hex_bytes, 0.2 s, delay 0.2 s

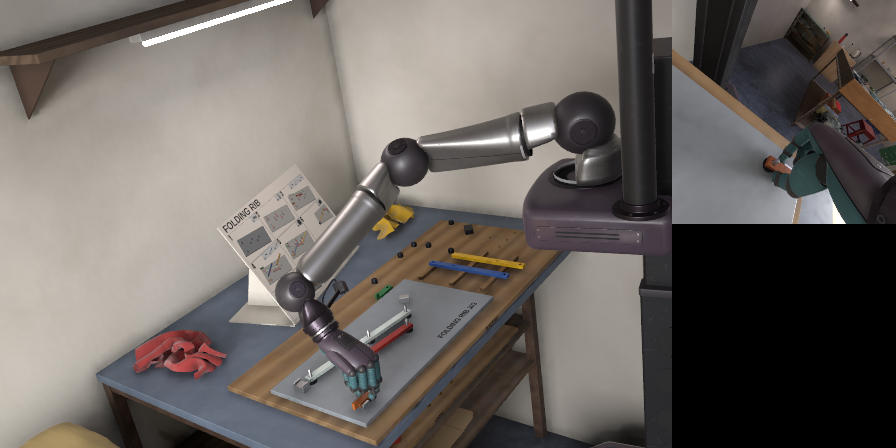R -102 855 1201, -1 100 -1, 80 0 -60, 5, tips 15 32 125, 15 61 125, 6 44 72, -10 40 64, -21 39 58. Base. Camera 1661, -7 38 92, 98 18 0

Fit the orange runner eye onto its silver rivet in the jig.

7FC807800800800800DE18017EF80080081D801800800800800800800800800800800800800
